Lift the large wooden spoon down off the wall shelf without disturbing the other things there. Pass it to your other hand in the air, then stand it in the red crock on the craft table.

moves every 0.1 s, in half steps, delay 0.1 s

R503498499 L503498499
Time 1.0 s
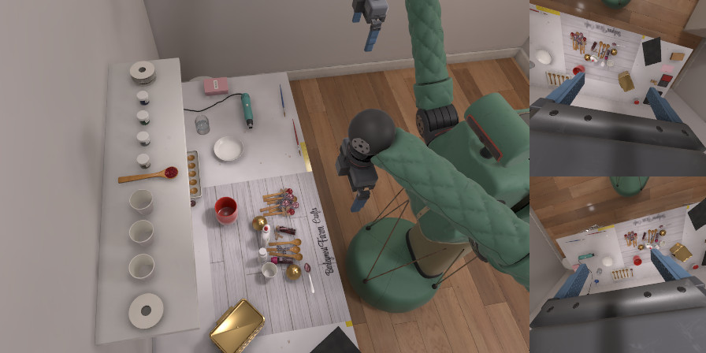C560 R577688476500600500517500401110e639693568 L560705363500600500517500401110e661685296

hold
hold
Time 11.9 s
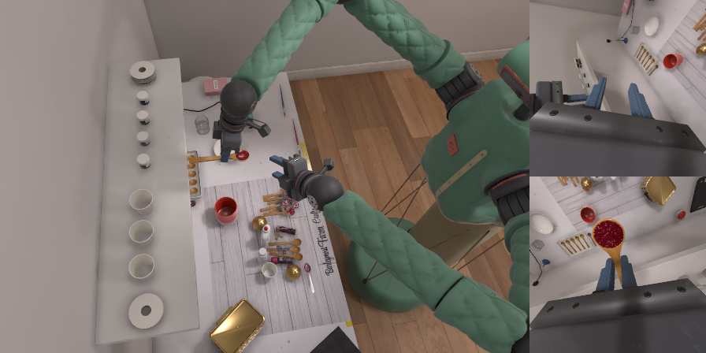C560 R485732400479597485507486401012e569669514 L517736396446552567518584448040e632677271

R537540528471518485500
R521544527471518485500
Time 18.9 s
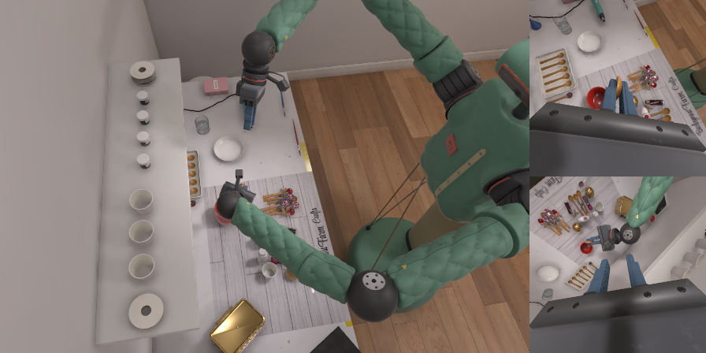C560 R499726423489588453479452415031e579679553 L493815422515571569593514465007e578732307

hold
L504496499500500500500
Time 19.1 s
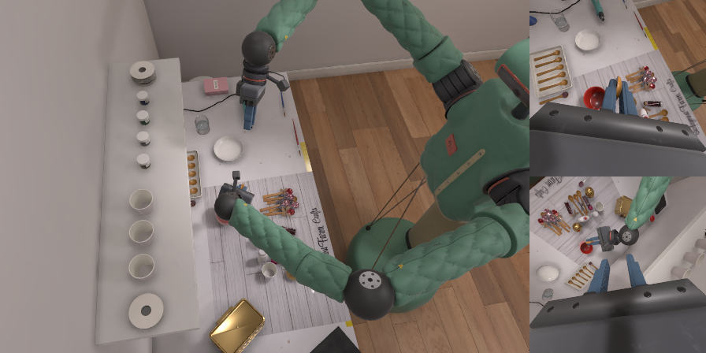C560 R499726423489588453479452415031e579679553 L492817422516571569593511466007e577734308

hold
hold
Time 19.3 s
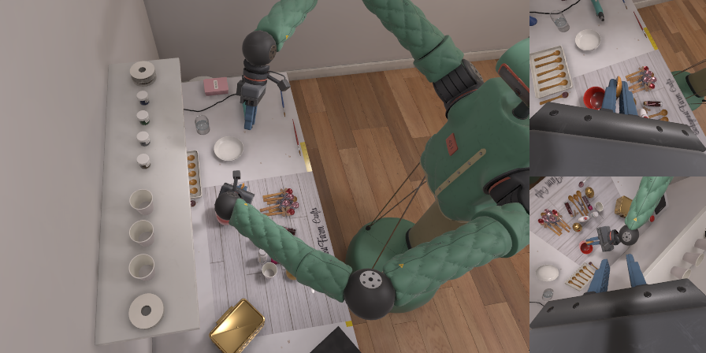C560 R499725423489588453479452415031e579678553 L493817422516571569593511466007e577734308

hold
R502498494 L499496496
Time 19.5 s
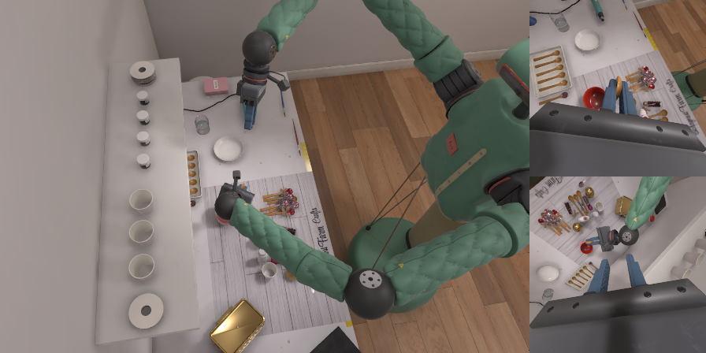C560 R499726423489588453479452415031e579678553 L493817422517571569593511466007e577734308

hold
R504496495 L501496496
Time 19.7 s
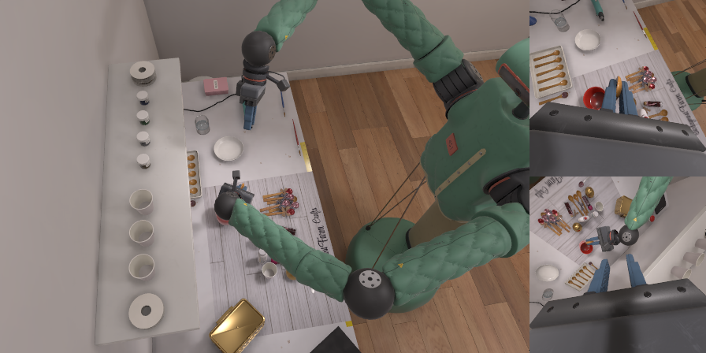C560 R499726423489588453479452415031e579678552 L492817422517571569593511466007e577734308

hold
hold
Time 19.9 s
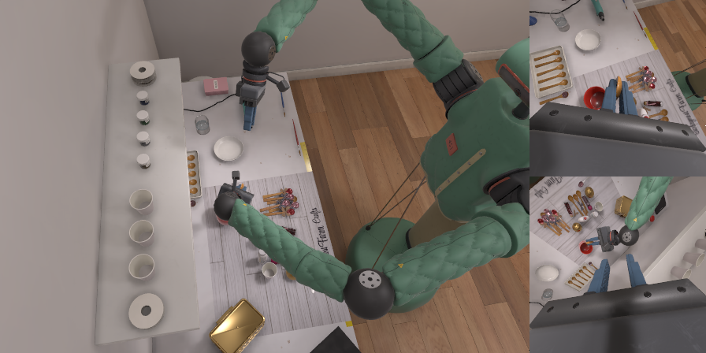C560 R499726422489588453479452415031e579678552 L492817422517571569593511466007e577734308

L500500500
L488512505
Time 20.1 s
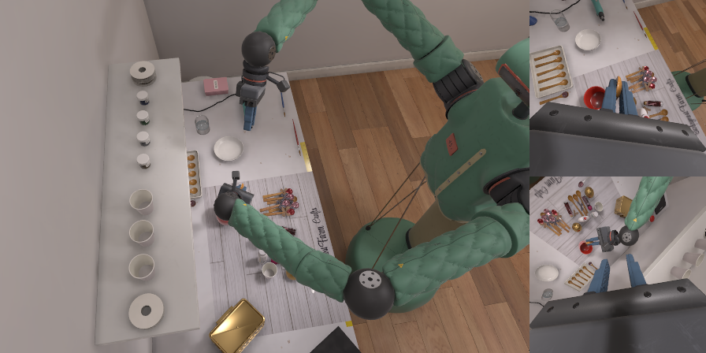C560 R499726422489588453479452415031e579678552 L492817422517571569593511466007e577734308

L474524509
L465538512502502501500
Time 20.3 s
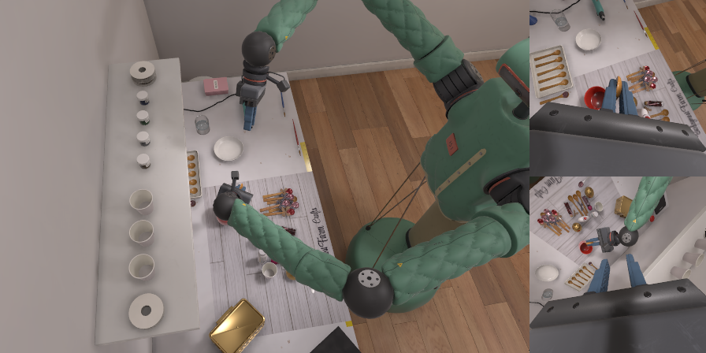C560 R499726422489588453479452415031e579678552 L490819423517571569593511466007e575737312

L463548511
L477562507e477566554
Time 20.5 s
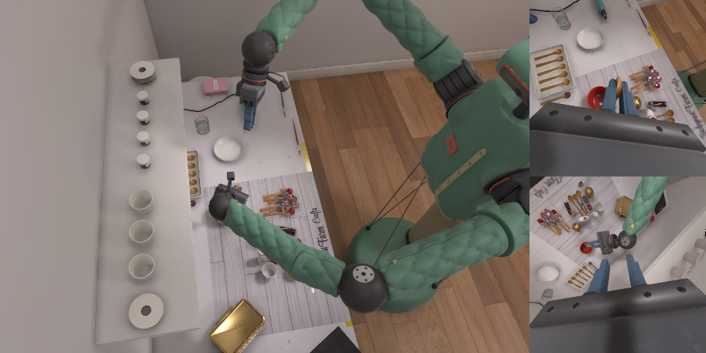C560 R499726422489588453479452415031e579678552 L486822424517570569593511465007e574740314

L491568501e485564541
L503572497e490566532
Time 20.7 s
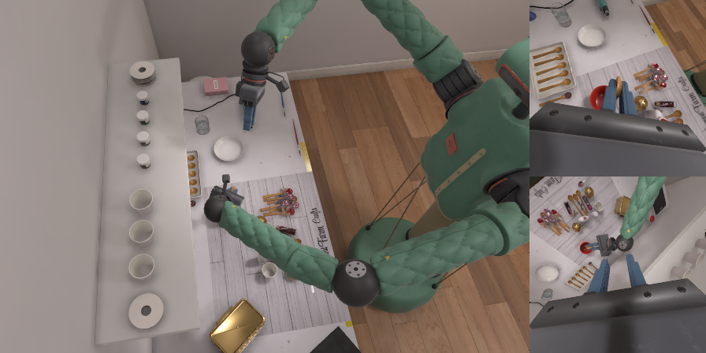C560 R499726422489588453479452415031e579679552 L483829425518570569593511465007e572746318

L509572497e492564531
L509562497e492558531
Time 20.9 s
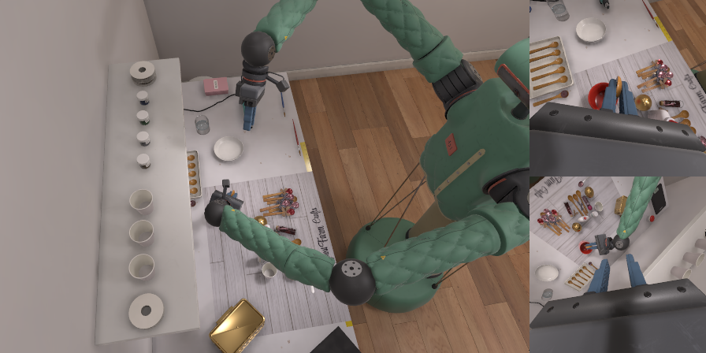C560 R499726422489588453479452415031e579679552 L483838425517570569593511465007e572751319

L509546497
L508534496
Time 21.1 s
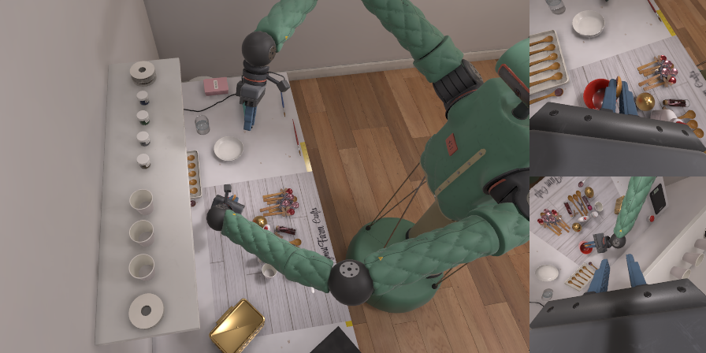C560 R499726422489588453479452415031e579678552 L484845425517570569593512465007e572755320

L508524496
L508520496
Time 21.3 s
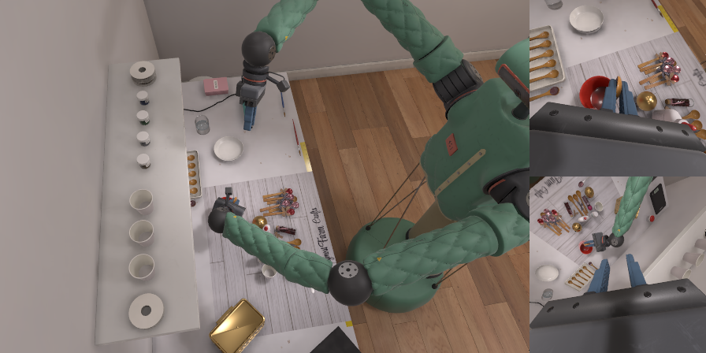C560 R499726422489588453479452415031e579679552 L484850425517570569593512465007e572758321

L509518497
L507510498
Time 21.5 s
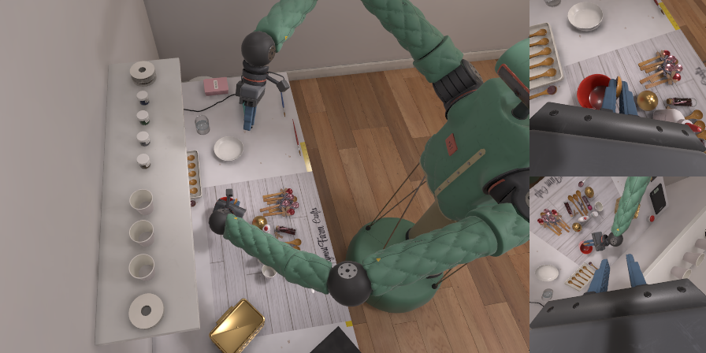C560 R499726422489588453479452415031e579679552 L485852424517570569593512465007e572760321

hold
hold
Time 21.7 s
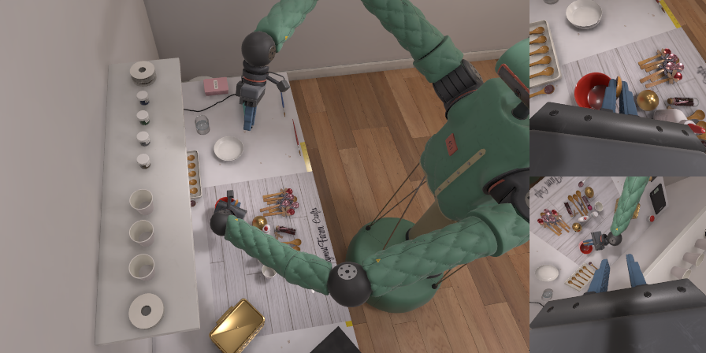C560 R499726422489588453479452415031e579679552 L485854424517570569593512465007e572761321

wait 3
L504496499
hold
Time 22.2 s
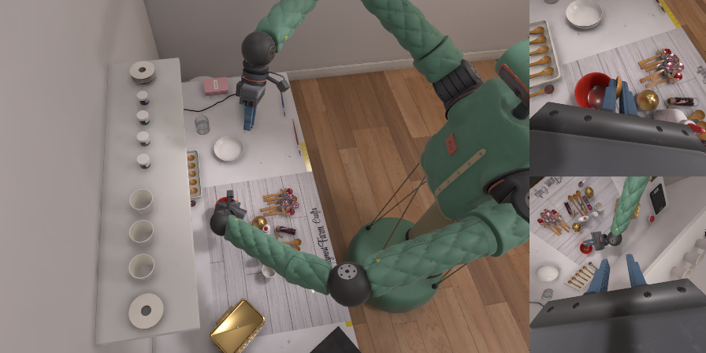C560 R499726422489588453479452415031e579679552 L485854424517570569593512465007e572761321

hold
hold
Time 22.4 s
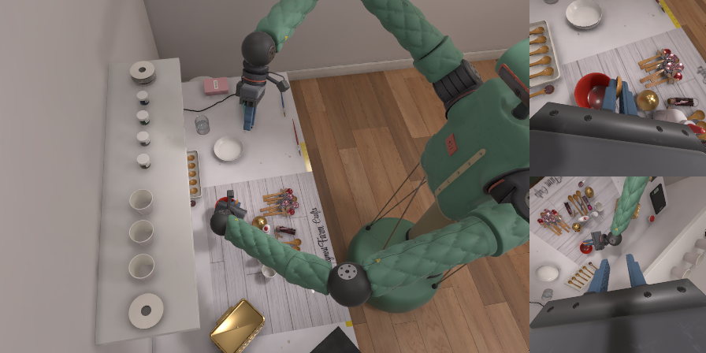C560 R499726422489588453479452415031e579679552 L486854424517570569593512465007e572761321

L503496497500500500510
L503496497500500500506
hold
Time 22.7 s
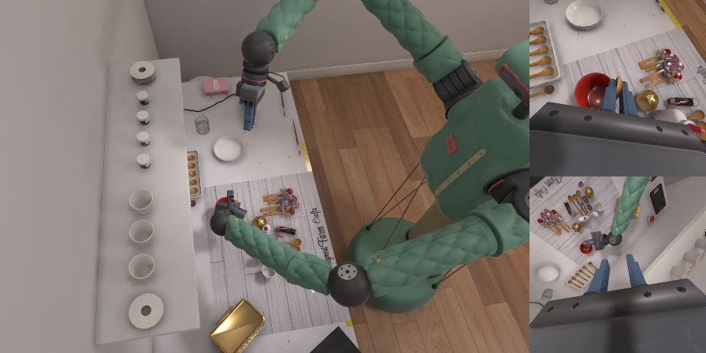C560 R499726422489588453479452415031e579679552 L486854424517570569593512465008e572761321

hold
hold
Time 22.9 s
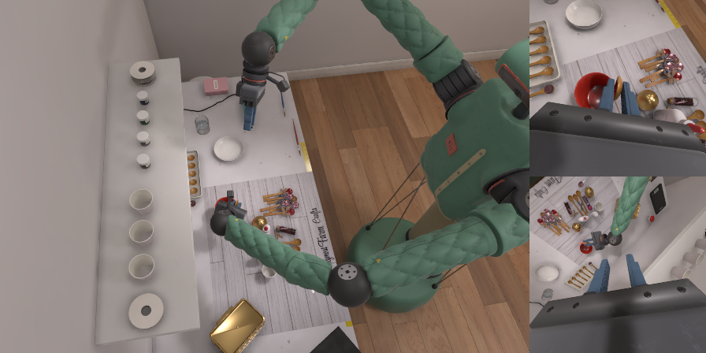C560 R499726422489588453479452415031e579679552 L486854424517570569593512465013e572761320

hold
L503496499500500500504
hold
L504496499500500500509
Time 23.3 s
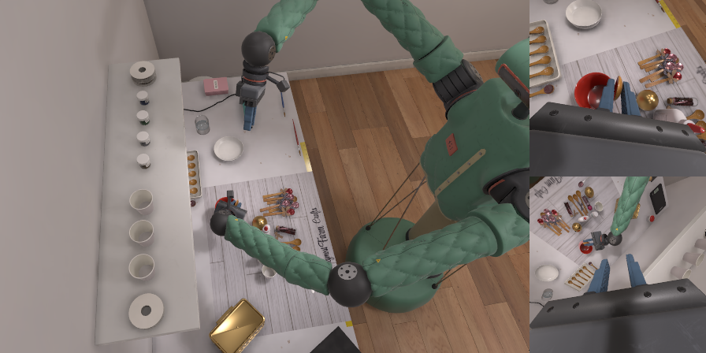C560 R499726422489588453479452415031e579679552 L486854424517570569593511465017e572761321

hold
L503496499500500500507
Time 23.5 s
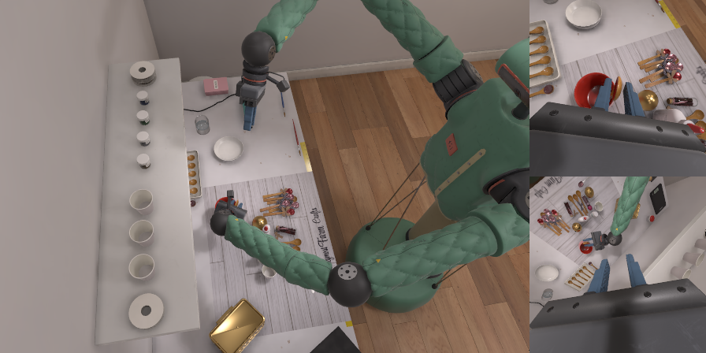C560 R499726422489588453479452415031e579679552 L486854424517570569593511465022e572761321

hold
hold
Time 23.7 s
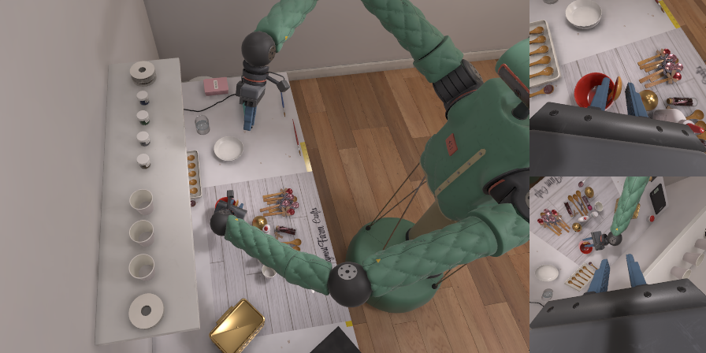C560 R499726422489588453479452415031e579679552 L486854424517570569593511465029e572761321

hold
L503496499500500500509
hold
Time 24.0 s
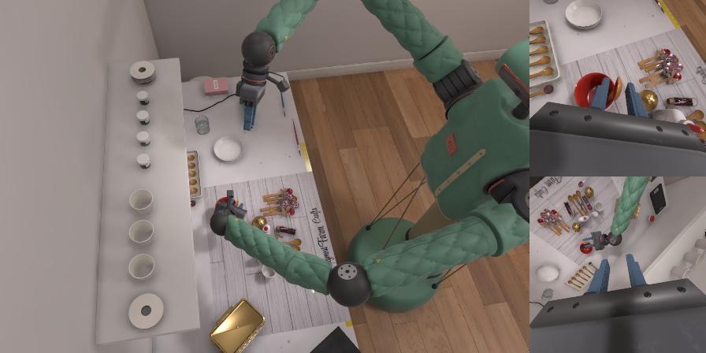C560 R499726422489588453479452415031e579679552 L486854424517570569593511465029e572761321

hold
hold
L502490492
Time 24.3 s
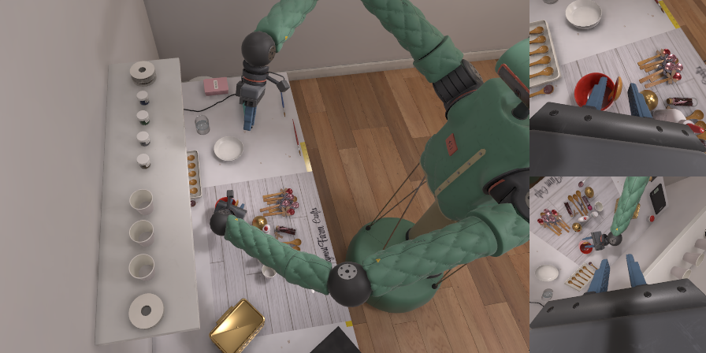C560 R499726422489588453479452415031e579679552 L486854424518570569593511465038e572761321

L500476481
L496462472
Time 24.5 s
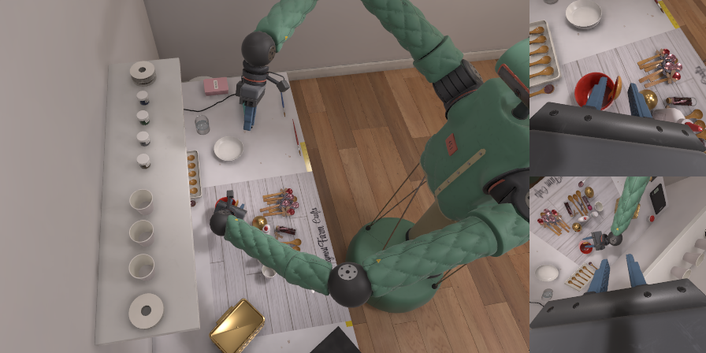C560 R499726422489588453479452415031e579679552 L485853423518570569593511465038e572760320

L495456469
L496446467e501482498
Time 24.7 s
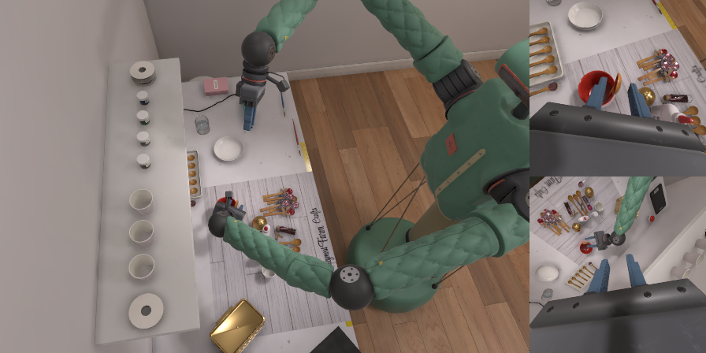C560 R499726422489588453479452415031e579679552 L485848420517570569593511465038e573758318

L495434463e502474494
L494426460e502474492
